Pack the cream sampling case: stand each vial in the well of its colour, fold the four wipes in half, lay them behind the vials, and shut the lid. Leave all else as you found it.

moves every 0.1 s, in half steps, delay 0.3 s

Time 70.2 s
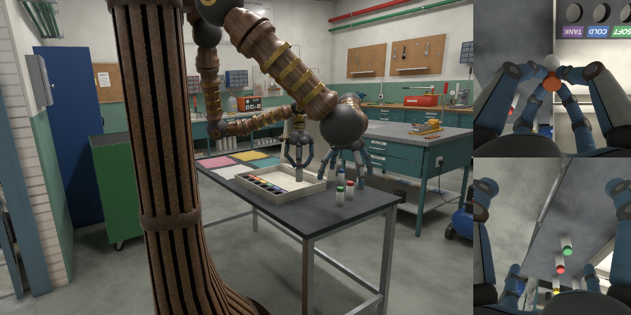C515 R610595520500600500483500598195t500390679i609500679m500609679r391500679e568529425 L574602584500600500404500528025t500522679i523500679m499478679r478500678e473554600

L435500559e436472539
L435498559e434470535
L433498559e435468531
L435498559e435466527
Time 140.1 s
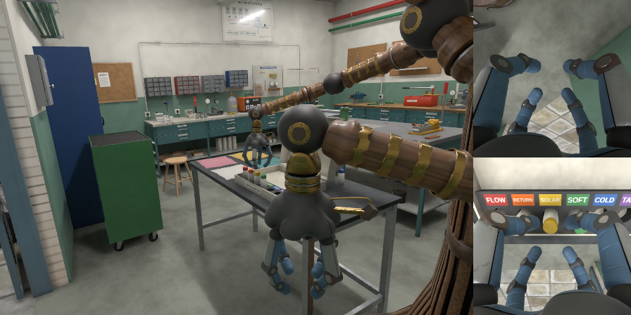C515 R528609623500600501473501404062t500460679i540499679m500541679r459500679e627506605 L530591361500600500548500412056t500537679i538500679m500462679r462500679e628544332

R594496453e580500532
R594496453e577496528
R594494453e576500521
R592494453e574496519
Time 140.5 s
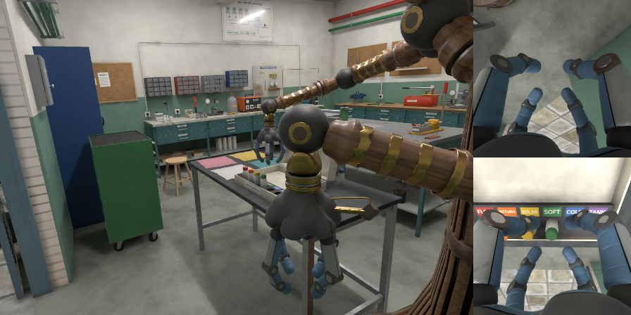C515 R546603614499600501473501404062t500460679i540499679m500541679r459500679e646502617 L530590361500600500548500412056t500537679i538500679m500462679r462500679e628544332

R592496453
R592496455
R594496455
R592496453e568496506
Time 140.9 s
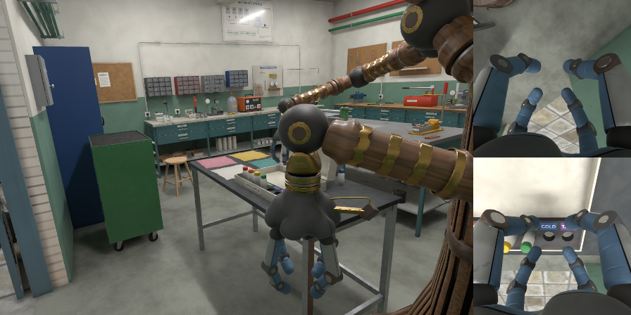C515 R566602603499600501473501404062t500460679i540499679m500541679r459500679e664501622 L530591361500600500548500412056t500537679i538500679m500462679r462500679e627544332

R592496453e566490506
R592496455
R594496455
R595494460
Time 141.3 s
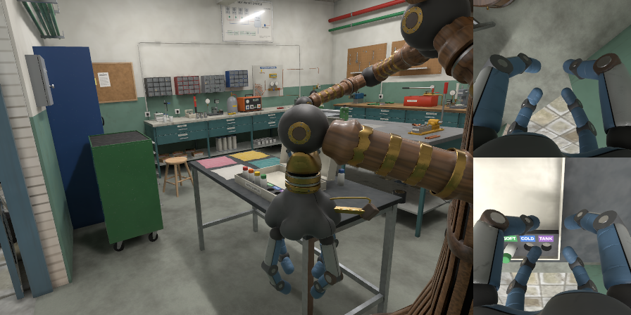C515 R586601593499600501473501404062t500460679i540499679m500541679r459500679e681500624 L530590361500600500548500412056t500537679i538500679m500462679r462500679e627544332

R596496466
R599496476
R601498485
R602500497497502504500
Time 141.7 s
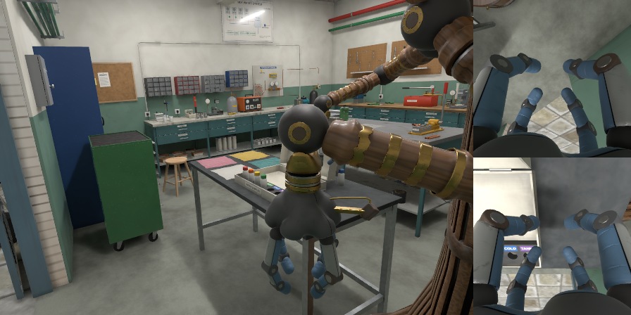C515 R606600584499600501473501404062t500460679i540499679m500541679r459500679e698499624 L530590361500600500548500412056t500537679i538500679m500462679r462500679e627544332

R602500509497506508500
R602500519497508508500
R599502529495508507500
R595502539495506509500
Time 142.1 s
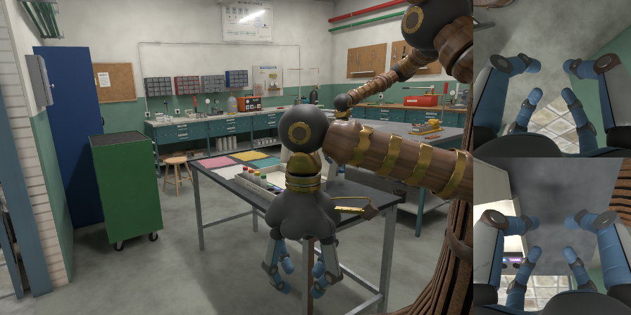C515 R628599580498600500472500404062t500460679i540499679m500541679r459500679e720496620 L530590361500600500548500412056t500537679i538500679m500462679r462500679e627544332

R592502546497506510500
R590504550497508510500
R585506555497508510500e564424451
R571510565496508512500e534412473
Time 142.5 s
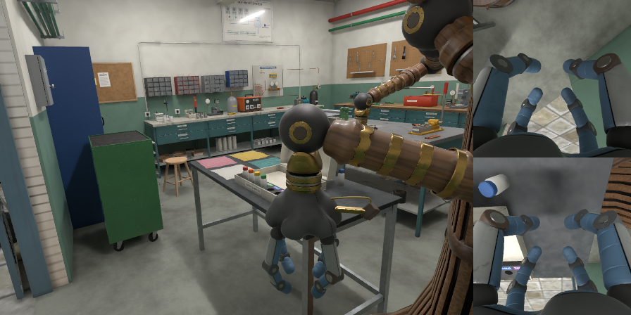C515 R649600586491600497467494406062t500460679i540499679m500541679r459500679e748487607 L530590361500600500548500412056t500537679i538500679m500462679r462500679e627544332

R551514578496510514500e521440481
R508518582494512513500e502488498
R468522580492510513500
R439528572494508513500
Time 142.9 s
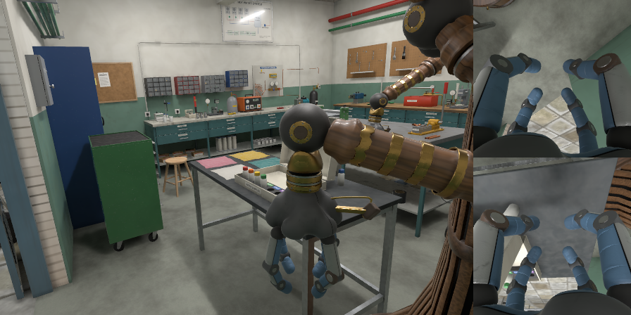C515 R667601598482598496462489408062t500460679i540499679m500541679r459500679e763471596 L531590361500600500548500412056t500537679i538500679m500462679r462500679e627544332

R430526564496508512500
R432528548497508508500
R442532534497506506500
R459530514499504504500
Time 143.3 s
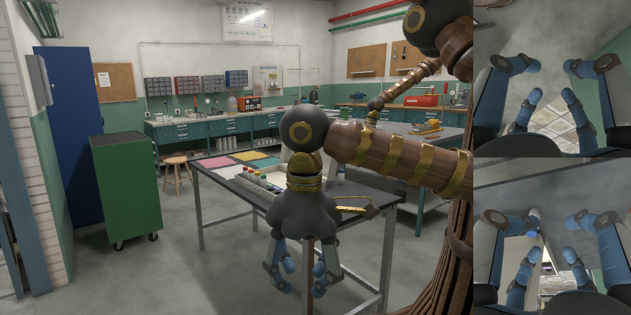C515 R662606616472596492457480412062t500460679i540499679m500541679r459500679e760474599 L531590361500600500548500412056t500537679i538500679m500462679r462500679e627544332

R478526501e478524513
R493514495
R499504496
hold
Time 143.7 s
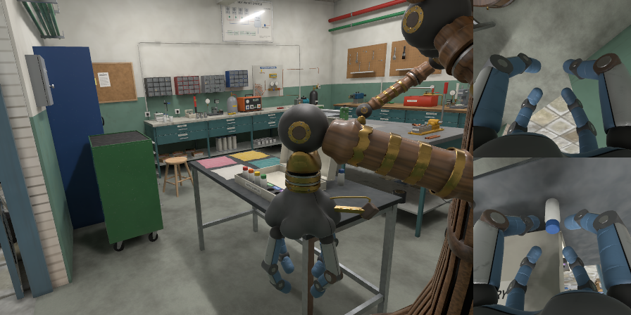C515 R650613624467594490454475415062t500460679i540499679m500541679r459500679e752485605 L530590361500600500548500412056t500537679i538500679m500462679r462500679e627544332

hold
hold
hold
hold
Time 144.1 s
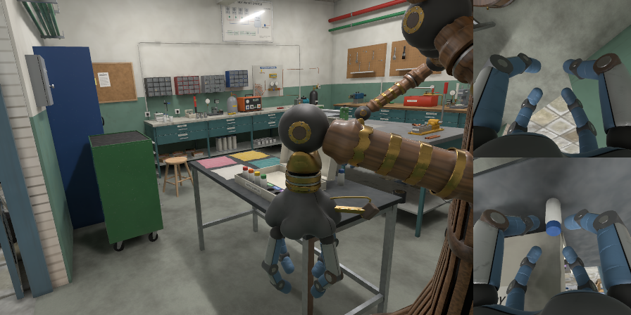C515 R648615624467594491454476415062t500460679i540499679m500541679r459500679e751486606 L530590361500600500548500412056t500537679i538500679m500462679r462500679e627544332

R501498496
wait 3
R500502500t500501500i498501500m500499500r502500500
R498506500t500505498i493501498m500493498r508500497
R496508497t500501499i498500499m500498499r503500499
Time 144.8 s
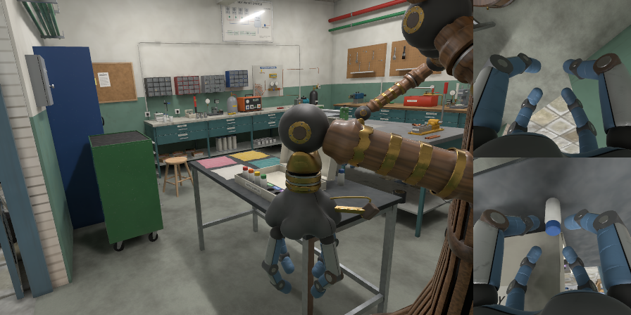C515 R648615624467594491454476415062t500460679i540499679m500541679r459500679e751486606 L530590361500600500548500412056t500537679i538500679m500462679r462500679e627544332

R496508497t500505498i493500497m500492497r508500497
R496510497t500498501i501500501m500501501r499500501
R498510498t500503500i495500499m500495499r505500499
R498508498t500497502i505500502m500504502r495500502
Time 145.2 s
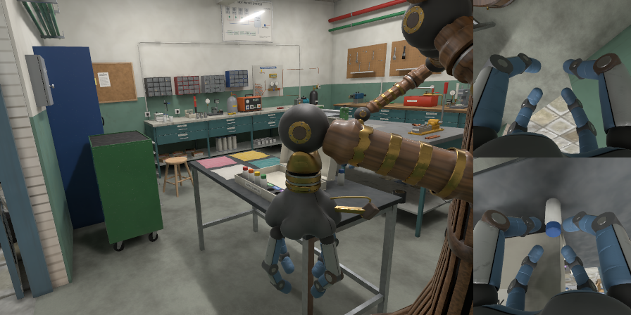C515 R647617624467594491454476415055t500462677i536500677m500537677r464500677e750487606 L530590361500600500548500412056t500537679i538500679m500462679r462500679e627544332

R496508497t500499501i504500501
R496510497t500498501
R496510497i502500501
R498508498
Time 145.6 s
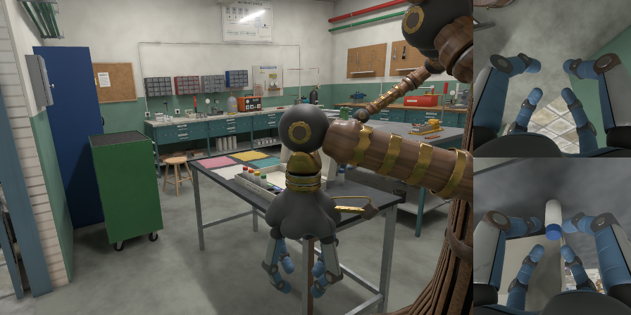C515 R647619624467594491454476415053t500463678i535500678m500536678r465500678e749489607 L530590361500600500548500412056t500537679i538500679m500462679r462500679e627544332

R498508498
R498510498
R498510498
R500510498
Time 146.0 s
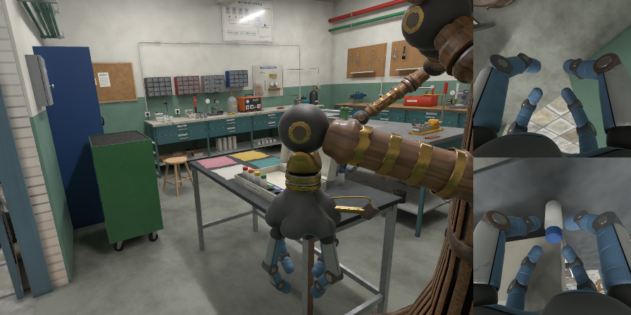C515 R646622623467594491454476415057t500462679i539500679m500539679r461500679e748491607 L530590361500600500548500412056t500537679i538500679m500462679r462500679e627544332

R500510498
R498510498
R498508498
R498508498
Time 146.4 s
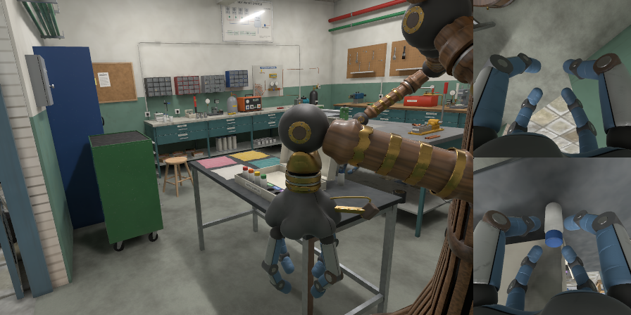C515 R646624623467594491454476415057t500462679i539500679m500539679r461500679e747493607 L530590361500600500548500412056t500537679i538500679m500462679r462500679e627544332

R500510498
R500510498
R498508498
R499508496
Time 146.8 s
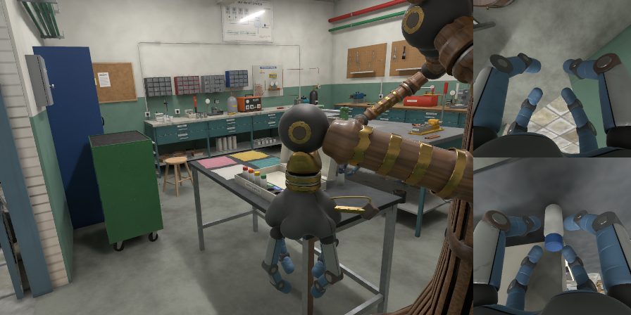C515 R645627623467594491454476415057t500462679i539500679m500539679r461500679e746495607 L530590361500600500548500412056t500537679i538500679m500462679r462500679e627544332

R499510496
R498510498
R500510498
R500510498
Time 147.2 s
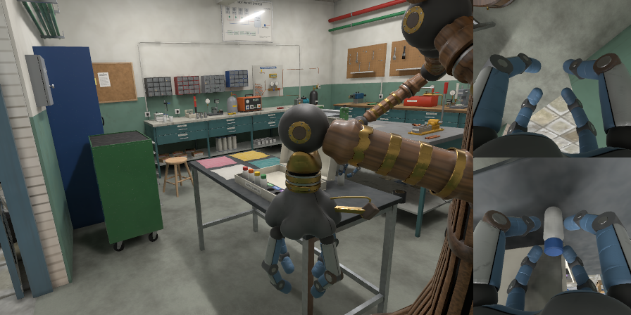C515 R644629623467594491454476415057t500462679i539500679m500539679r461500679e746498607 L530590361500600500548500412056t500537679i538500679m500462679r462500679e627544332

R500510498
R500510498
R498508498
R499504496
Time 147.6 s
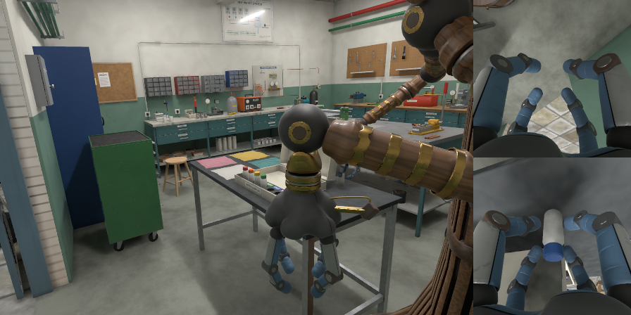C515 R644632623467594491454476415057t500462679i539500679m500539679r461500679e745499607 L530590361500600500548500412056t500537679i538500679m500462679r462500679e627544332

hold
R502500498
hold
Rt500502500i497500500m500499500r502500500
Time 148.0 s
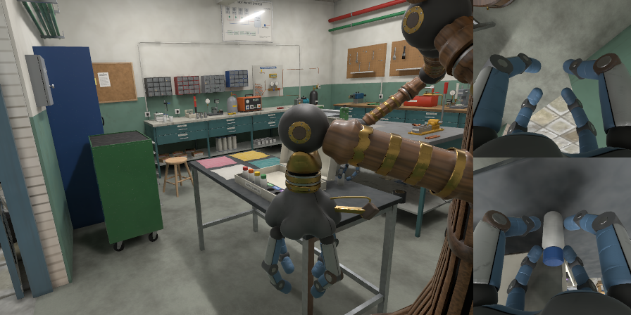C515 R644633622467594491454476415057t500462679i539500679m500539679r461500679e744501607 L530590361500600500548500412056t500537679i538500679m500462679r462500679e627544332

Rt500505500i495500500m500496500r505500500
Rt500505500i495500500
Rt500505500i494500500m500496500r505500500
Rt500505500i494500500m500496500r505500500
Rt500505500i494500500m500496500r505500500
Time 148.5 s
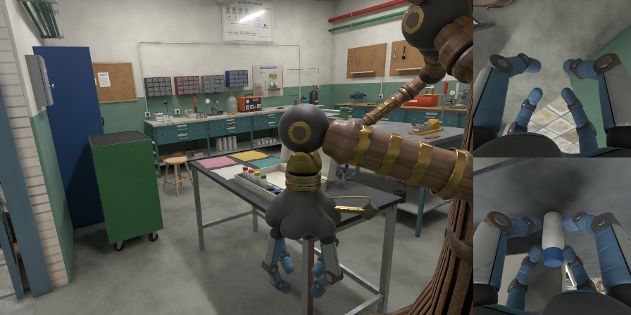C515 R644633622467594491454476415053t500465679i536500679m500537679r464500679e744501607 L530590361500600500548500412056t500537679i538500679m500462679r462500679e627544332

Rt500505500i494500500m500496500r505500500
Rt500505500i494500500m500495500r505500500
Rt500505500i494500500m500495500r505500500
Rt500505500i494500499m500495500r505500500
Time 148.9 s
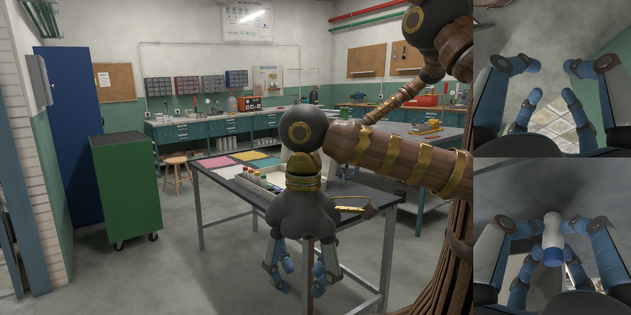C515 R644633622467594491454476415042t500471679i529500679m500532679r470500679e744501607 L530590361500600500548500412056t500537679i538500679m500462679r462500679e627544332

Rt500501500i497500499m500499500r502500499
Rt500505497i491500495m500493496r509500495
Rt500509495i484500492m500486493r515500492
Rt500512493i480500489m500482491r519500490
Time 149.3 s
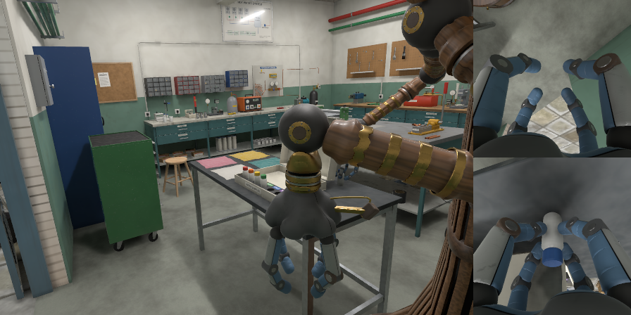C515 R644633623467594491454476415034t500475680i526500680m500529679r472500680e744501607 L530590361500600500548500412056t500537679i538500679m500462679r462500679e627544332

Rm500484492
hold
hold
hold
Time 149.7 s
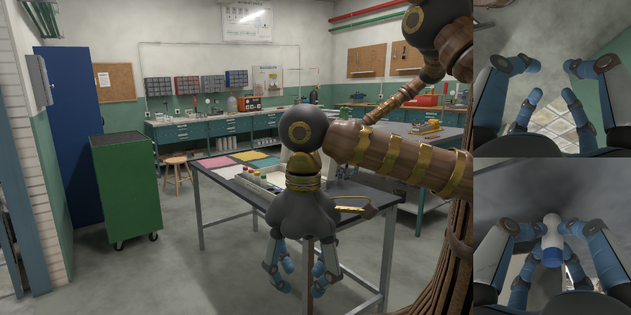C515 R644633622467594491454476415031t500476678i525500679m500527678r474500678e744501607 L530590361500600500548500412056t500537679i538500679m500462679r462500679e627544332

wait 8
R508486499e504484503
R514470500
R525454498
R533444493500498500500
R543446470500492500500
R546454446500486500500
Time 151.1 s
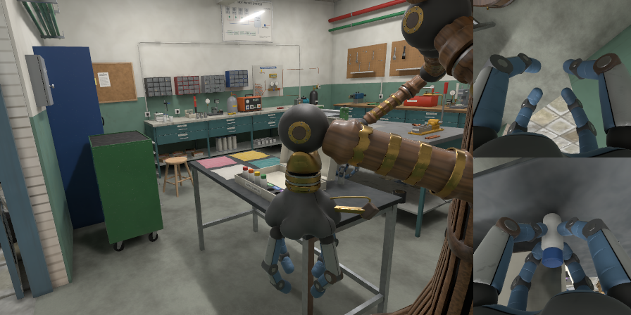C515 R646629623467594491454476415031t500476678i525500679m500527678r474500678e747495606 L530590361500600500548500412056t500537679i538500679m500462679r462500679e627544332

R549464432500482500500e542452476
R545468426500480500500
R534470422498478500500
R518474418498478500500
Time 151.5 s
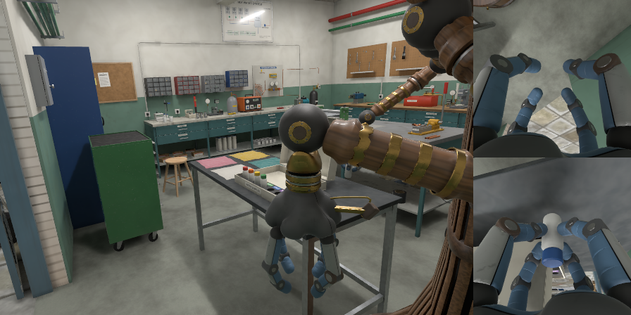C515 R654620617468594490459476412031t500476678i525500679m500527678r474500678e755487603 L530590361500600500548500412056t500537679i538500679m500462679r462500679e627544332

R490478420498486500500
R461484423498494500500
R439492436i481499490r517500492
R427496449
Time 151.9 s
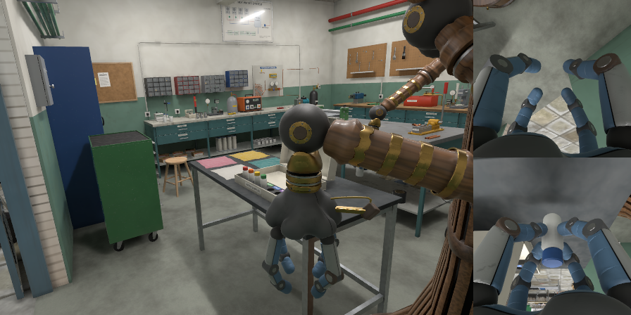C515 R661613600469594485473477406031t500476678i525500679m500527678r474500678e761479598 L530590361500600500548500412056t500537679i538500679m500462679r462500679e627544332

R420498454
R420498454
R422500454
R420498456500498502500e445568518
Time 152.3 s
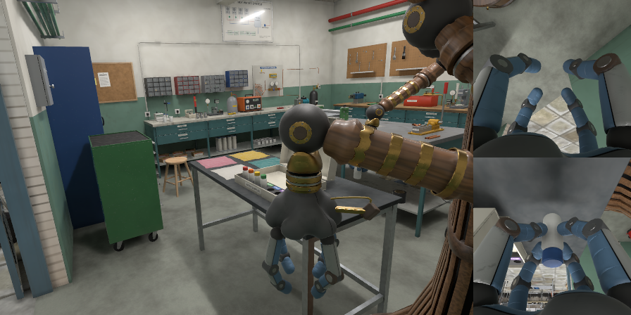C515 R649611585470594484476476406031t500476678i525500679m500527678r474500678e757488601 L530590361500600500548500412056t500537679i538500679m500462679r462500679e627544332

R419498458e435566518
R419498464
R415500473
R412498483
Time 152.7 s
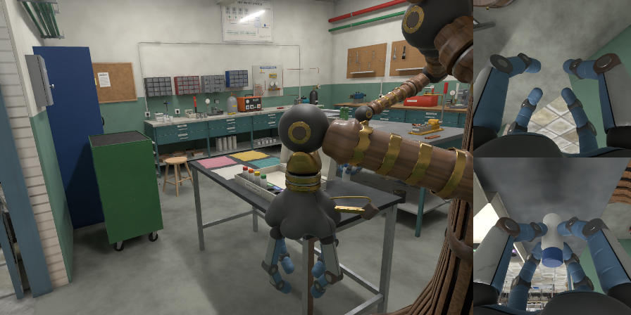C515 R629611574470594483477476406031t500476678i525500679m500527678r474500678e741505607 L530590361500600500548500412056t500537679i538500679m500462679r462500679e627544332

R412498491
R413498499
R413498511
R414498519
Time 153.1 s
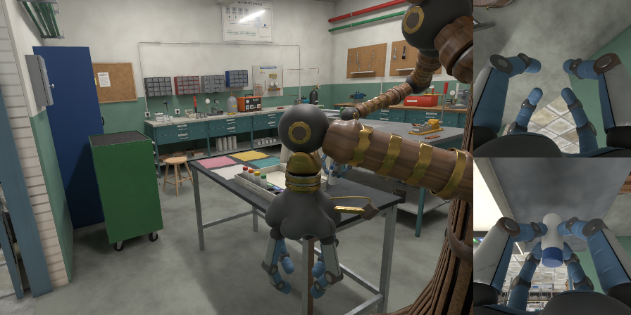C515 R612611570470594483477476406031t500476678i525500679m500527678r474500678e727513611 L530590361500600500548500412056t500537679i538500679m500462679r462500679e627544332

R415498526
R417498530
R418498532
R420498535
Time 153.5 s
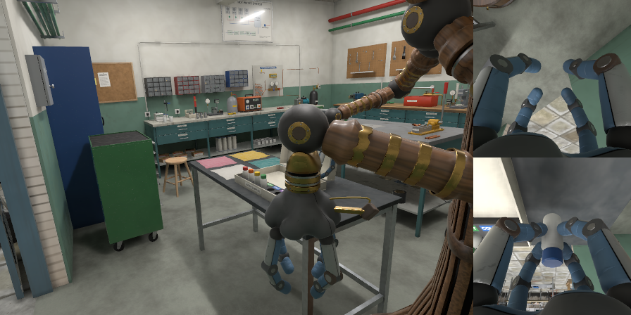C515 R592611572470594483477476406031t500476678i525500679m500527678r474500678e708517616 L530590361500600500548500412056t500537679i538500679m500462679r462500679e627544332

R420496535
R418496534
R418498534
R420498535
